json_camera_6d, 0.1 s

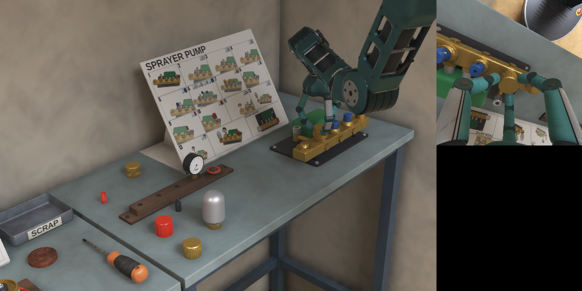R 265 -50 1507, 3 90 43, -76 30 -57, 37, tips 0 -28 152, 23 13 152, -23 13 152. Base. Camera 707, -3 -90 -44
{"arm": {"position": [0.265, -0.050, 1.507], "rotation": [0.645, 0.308, -0.700, -0.764, 0.298, -0.573], "gripper": 0.037, "thumb": [0.000, -0.028, 0.152], "index": [0.023, 0.013, 0.152], "middle": [-0.023, 0.013, 0.152]}, "base": [0.000, 0.000, 0.000]}

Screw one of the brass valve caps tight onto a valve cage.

{"arm": {"position": [0.265, -0.049, 1.507], "rotation": [0.928, 0.137, -0.347, -0.372, 0.412, -0.832], "gripper": 0.037, "thumb": [0.000, -0.027, 0.153], "index": [0.022, 0.013, 0.153], "middle": [-0.024, 0.014, 0.153]}, "base": [0.000, 0.000, 0.001]}
